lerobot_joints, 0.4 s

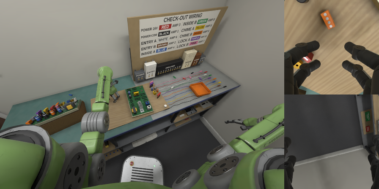R joints 56 -16 92 39 64 -153 -3, 319 -542 127, 0 0 -100, 98 20 0, 126, tips 18 -74 147, 18 74 147, -18 74 147, -18 -74 147. L joints 10 1 79 23 48 -136 105, 539 284 75, -7 3 -100, -43 -90 0, 40, tips 18 28 146, 18 -28 147, -18 -27 146, -18 27 146. Torso joints 727. Base. Camera 108 6 707, 61 5 -79, 9 -100 0
{"right_j1.pos": 55.6, "right_j2.pos": -16.0, "right_j3.pos": 91.6, "right_j4.pos": 38.9, "right_j5.pos": 64.2, "right_j6.pos": -152.6, "right_j7.pos": -3.3, "right_grip.pos": 100, "right_thumb_x.pos": 18.4, "right_thumb_y.pos": -73.8, "right_thumb_z.pos": 146.7, "right_index_x.pos": 18.4, "right_index_y.pos": 73.7, "right_index_z.pos": 146.7, "right_middle_x.pos": -18.4, "right_middle_y.pos": 73.7, "right_middle_z.pos": 146.7, "right_ring_x.pos": -18.4, "right_ring_y.pos": -73.7, "right_ring_z.pos": 146.7, "left_j1.pos": 9.6, "left_j2.pos": 0.9, "left_j3.pos": 79.1, "left_j4.pos": 23.2, "left_j5.pos": 48.5, "left_j6.pos": -135.6, "left_j7.pos": 105.0, "left_grip.pos": 32, "left_thumb_x.pos": 18.1, "left_thumb_y.pos": 28.1, "left_thumb_z.pos": 146.2, "left_index_x.pos": 18.4, "left_index_y.pos": -27.7, "left_index_z.pos": 146.7, "left_middle_x.pos": -18.4, "left_middle_y.pos": -27.3, "left_middle_z.pos": 146.4, "left_ring_x.pos": -18.4, "left_ring_y.pos": 27.2, "left_ring_z.pos": 146.4, "t1.pos": 726.9, "forward.pos": 0.0, "left.pos": 0.0, "turn_left.pos": 0.0}

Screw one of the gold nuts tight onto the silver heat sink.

{"right_j1.pos": 55.5, "right_j2.pos": -16.0, "right_j3.pos": 91.6, "right_j4.pos": 39.0, "right_j5.pos": 64.1, "right_j6.pos": -152.5, "right_j7.pos": -3.3, "right_grip.pos": 100, "right_thumb_x.pos": 18.4, "right_thumb_y.pos": -73.8, "right_thumb_z.pos": 146.7, "right_index_x.pos": 18.4, "right_index_y.pos": 73.6, "right_index_z.pos": 146.7, "right_middle_x.pos": -18.4, "right_middle_y.pos": 73.6, "right_middle_z.pos": 146.7, "right_ring_x.pos": -18.4, "right_ring_y.pos": -73.6, "right_ring_z.pos": 146.7, "left_j1.pos": 23.4, "left_j2.pos": 1.2, "left_j3.pos": 74.4, "left_j4.pos": 26.8, "left_j5.pos": 45.3, "left_j6.pos": -133.3, "left_j7.pos": 87.0, "left_grip.pos": 32, "left_thumb_x.pos": 18.1, "left_thumb_y.pos": 28.9, "left_thumb_z.pos": 146.6, "left_index_x.pos": 18.4, "left_index_y.pos": -27.9, "left_index_z.pos": 146.8, "left_middle_x.pos": -18.4, "left_middle_y.pos": -27.7, "left_middle_z.pos": 146.5, "left_ring_x.pos": -18.4, "left_ring_y.pos": 27.2, "left_ring_z.pos": 146.9, "t1.pos": 727.0, "forward.pos": 0.0, "left.pos": 0.0, "turn_left.pos": 0.0}
